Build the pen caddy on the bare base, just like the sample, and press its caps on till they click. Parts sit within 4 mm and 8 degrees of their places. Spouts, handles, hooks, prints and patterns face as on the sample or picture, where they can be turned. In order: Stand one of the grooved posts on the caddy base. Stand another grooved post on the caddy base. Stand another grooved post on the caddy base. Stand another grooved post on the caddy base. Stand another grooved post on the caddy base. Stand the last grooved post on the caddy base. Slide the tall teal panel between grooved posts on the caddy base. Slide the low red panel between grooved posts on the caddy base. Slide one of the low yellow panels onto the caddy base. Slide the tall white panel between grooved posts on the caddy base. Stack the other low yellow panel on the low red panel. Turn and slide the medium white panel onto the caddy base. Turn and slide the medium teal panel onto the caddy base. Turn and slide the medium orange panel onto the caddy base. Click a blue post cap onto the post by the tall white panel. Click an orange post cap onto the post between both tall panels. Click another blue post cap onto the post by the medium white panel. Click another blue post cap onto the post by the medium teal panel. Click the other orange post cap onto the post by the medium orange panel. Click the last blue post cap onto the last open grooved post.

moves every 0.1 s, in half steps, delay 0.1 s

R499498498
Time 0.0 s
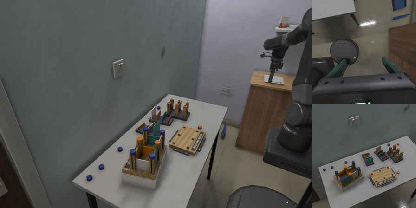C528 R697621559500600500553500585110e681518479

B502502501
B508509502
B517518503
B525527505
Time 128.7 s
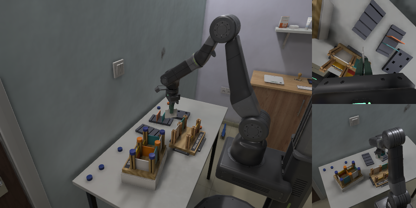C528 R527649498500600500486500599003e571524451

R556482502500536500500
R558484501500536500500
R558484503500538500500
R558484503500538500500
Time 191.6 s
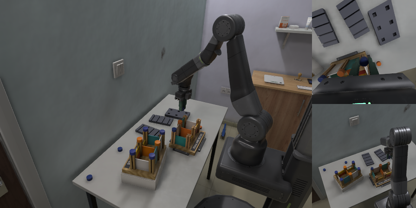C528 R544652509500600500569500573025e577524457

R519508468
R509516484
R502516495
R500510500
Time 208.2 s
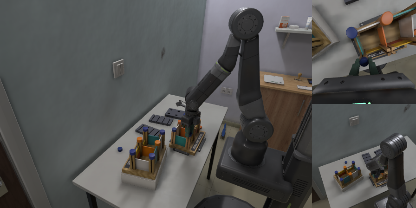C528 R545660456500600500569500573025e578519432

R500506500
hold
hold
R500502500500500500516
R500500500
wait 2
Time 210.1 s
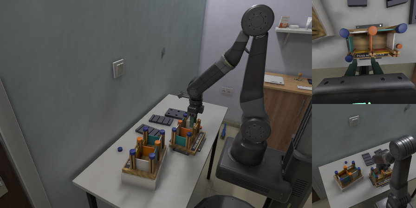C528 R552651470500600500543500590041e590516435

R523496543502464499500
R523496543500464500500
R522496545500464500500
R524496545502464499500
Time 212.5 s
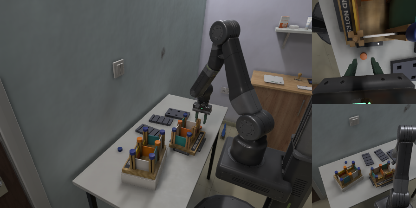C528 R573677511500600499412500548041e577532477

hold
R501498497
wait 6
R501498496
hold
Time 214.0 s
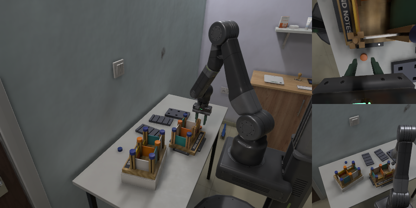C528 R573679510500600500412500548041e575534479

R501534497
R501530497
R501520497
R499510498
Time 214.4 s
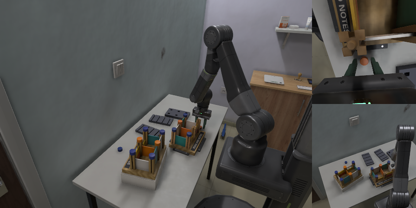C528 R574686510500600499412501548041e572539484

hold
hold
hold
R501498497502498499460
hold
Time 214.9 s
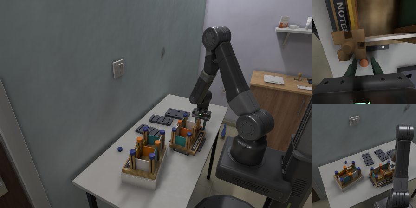C528 R573687510500600499412500548041e571540484

hold
hold
hold
hold
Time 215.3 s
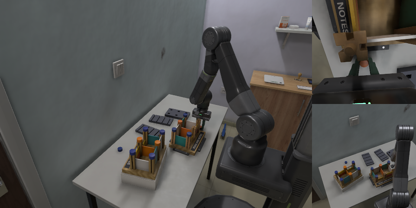C528 R574687510500600500412500547025e571539484

R500492500
R500482500
R501466497
R501446496
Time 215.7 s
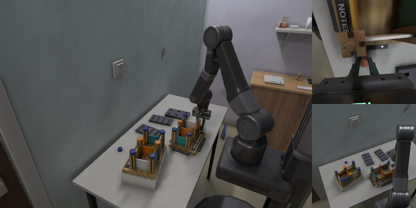C528 R574683510500600500412500547025e573537481

R497424491
R495410485
R490406476
R484408465
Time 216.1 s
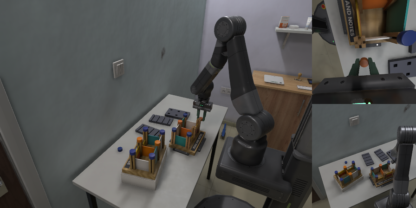C528 R573667508500600501412500547025e580528469

R476420449
R467438435
R461458423
R458478415
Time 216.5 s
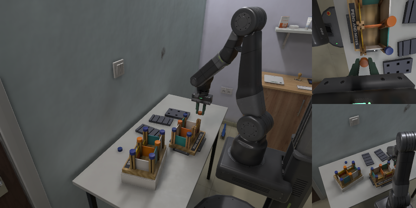C528 R565650494501600501412500547025e590517445

R458496415
R461504423
R468512439
R480522460
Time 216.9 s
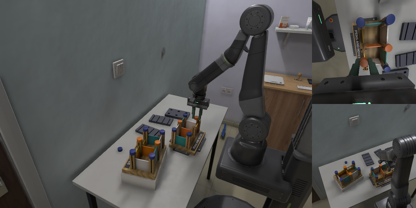C528 R557651478501600501412500547025e591516437

R491526480
R497522492
R499514498
R500506500
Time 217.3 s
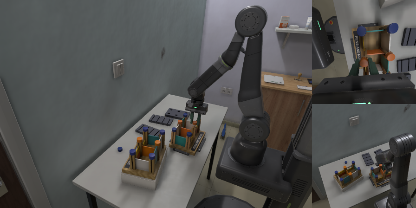C528 R556655475501600500412500547025e586517439

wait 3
R500500500
hold
R501500502
hold
R500500500
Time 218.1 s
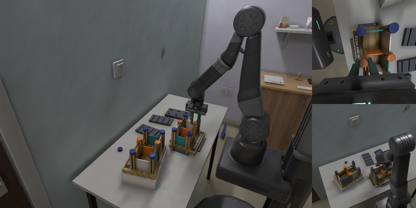C528 R556656475500600500412500547025e586517439

hold
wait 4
R499506498
R499514496
R499518496
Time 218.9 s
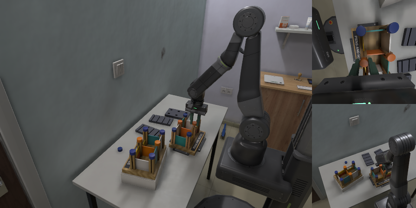C528 R555657475500600500412500547025e584518440

R499518498
R500514500
R502512499
R502514499
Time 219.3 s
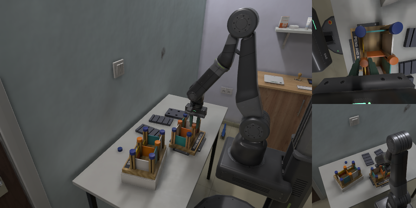C528 R555660475501600500412500547025e581519442

R500518500
R500524500
R500528500
hold
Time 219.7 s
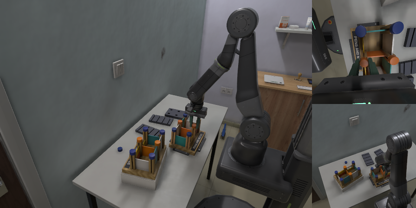C528 R555660475500600500412500547025e580519442

R500526500
R500518500
R500508500
R500506500
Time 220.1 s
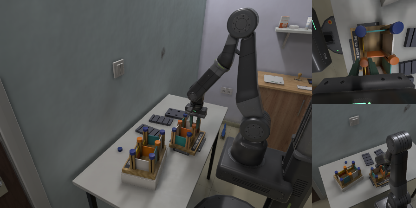C528 R555660475501600500412500547025e581519442

hold
hold
R500504500501500502516
R500500500
hold
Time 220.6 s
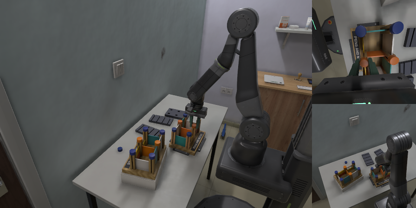C528 R555660475500600500412500547025e581519442

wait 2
R500498500
R500486500
R496474499
R479464495500502500500
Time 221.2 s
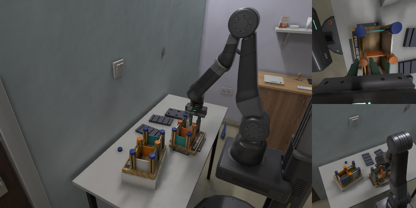C528 R555657475500600500412500547041e584518440

R457464492
R430468486500502500500
R409470483500504500500
R400474482498506501500
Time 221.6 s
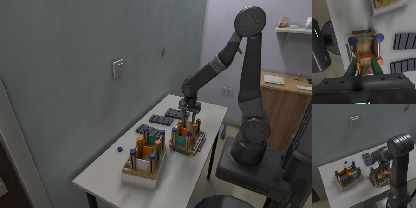C528 R540650472500600501413500549041e584517437

R399478482498506501500
R397480483500506500500
R396480481501508502500
R398480480501508502500
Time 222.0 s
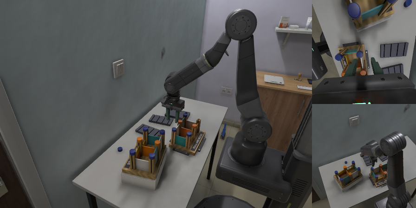C528 R517645468500600500416500554041e574520436

R399480482498506501500
R399482482498506501500
R399482482501506502500
R400480482501506502500
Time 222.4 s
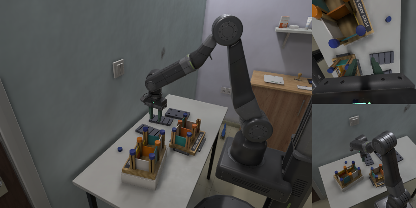C528 R497641465501600500418500558041e564524435

R400480482500506500500
R399484482500506500500
R399492482499506503500
R405512482499506503500
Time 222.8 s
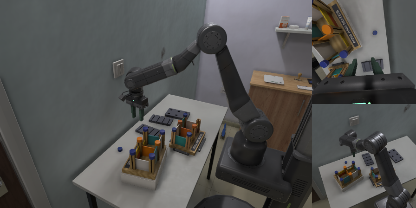C528 R471638460500600500421500562041e548534434

R414536485501506502500
R428564489500506500500
R445584489500506500500
R464596493501508502500
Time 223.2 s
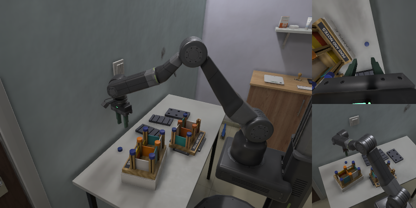C528 R455651457501600500424501565041e532548433

R478598497499508503500
R489590499
R496578499501502502500
R500558500501502502500
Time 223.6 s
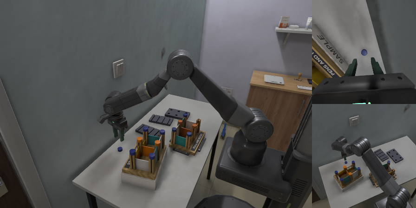C528 R451669457501600500427501568041e524556434

R503540501
R503522501
R503510501
hold
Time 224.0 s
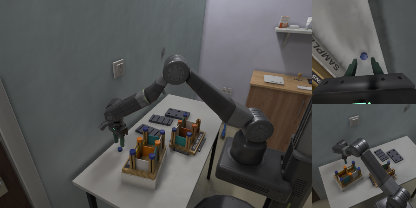C528 R451677457500600500427500569041e521562434

R503500501
hold
R502498499
hold
hold
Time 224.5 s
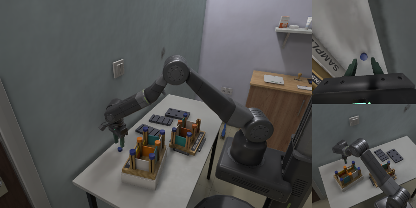C528 R451678457500600500427500569041e521562434

hold
hold
hold
R504498501
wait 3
R503508501
R503520501
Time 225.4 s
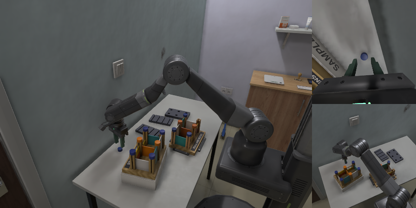C528 R451678457500600500427500569041e520562434

R502530499
R502534499
R502530499
R503520501
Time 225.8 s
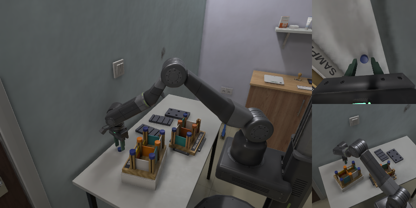C528 R451684457500600500427500569041e518565434

R503510501
hold
hold
R502496499500500500460
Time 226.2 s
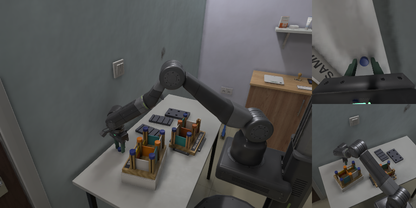C528 R451687457500600500427500569041e517567434

hold
R501498502
hold
hold
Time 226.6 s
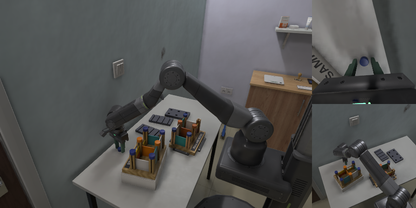C528 R451687457500600500427500569026e517567434

hold
R502496499
R502486499
R504472501
R507450502
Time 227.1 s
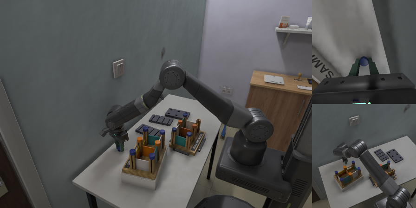C528 R451685457500600500427500569026e518565434

R512428504
R526412508
R543408513
R562418521
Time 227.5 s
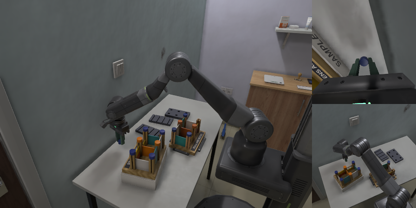C528 R455669458500600500427500569026e528553434

R577434526
R588454529
R596470532
R600482533
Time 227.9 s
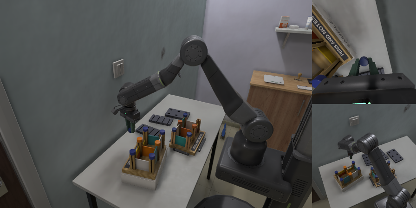C528 R472656464500600500427500569026e542539437

R600488533
R600492533
R600492533
R602490532
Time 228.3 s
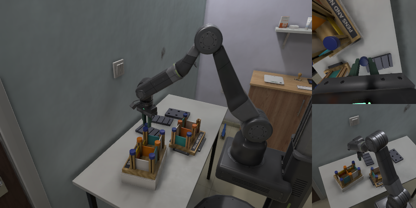C528 R494654471500600500427500569026e555530440

R602490532
R600492533
R600492533
R600490533
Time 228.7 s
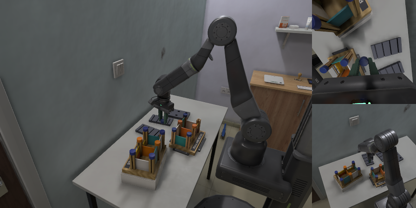C528 R514653478500600500427500569026e565525442

R602490532
R600492533
R600492533
R600494533
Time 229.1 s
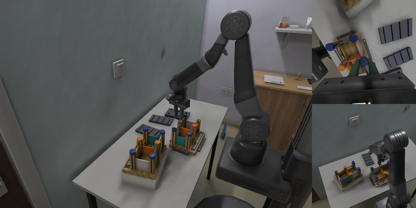C528 R539651486500600500427500569026e580519444

R600496531
R593500529
R581504525
R558512520
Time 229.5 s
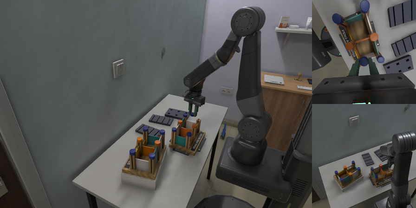C528 R559650493499600500427500569026e589517445

R536520513
R517522505
R504520501
hold
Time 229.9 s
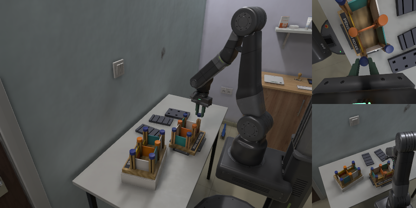C528 R566654495500600500427500569026e588518449

hold
R499500498
hold
hold
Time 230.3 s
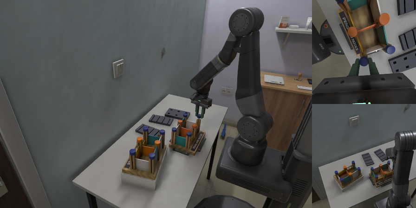C528 R566656495500600500427500569026e587519450

hold
hold
hold
hold
hold
R499500498
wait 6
R500506500
R500514500
R500518500
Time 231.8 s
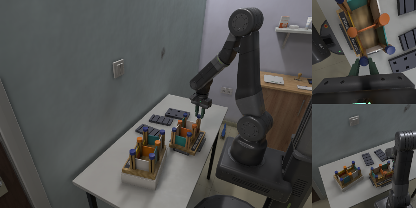C528 R566657495500600500427500569026e586519451

R500518500
R502514499
R502512499
R501514497
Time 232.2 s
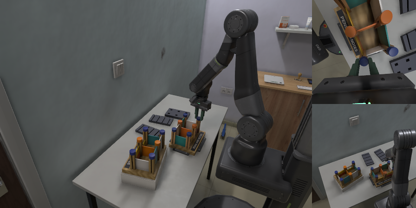C528 R566660495500600500427500569026e584521453

R500518500
R500522500
R500526500
R500528500
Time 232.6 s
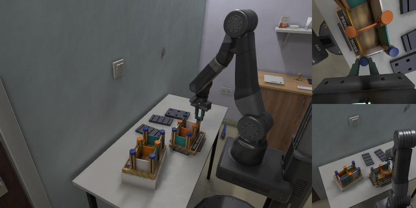C528 R566660495500600500427500569026e583521454

R500526500
R500518500
R502508499
R502506499
hold
